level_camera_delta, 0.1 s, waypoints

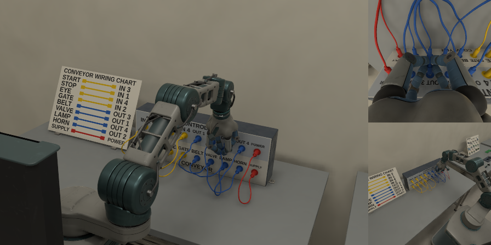R 171 686 1411, 12 96 26, -36 -20 91, 12, tips 0 -11 156, 14 0 156, 0 20 158, -19 0 159. Base. Camera 1625, 2 38 92, 100 -5 0

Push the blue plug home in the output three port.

R505500512499500500488t500505497i490500494m500485493r516500492 B500500500
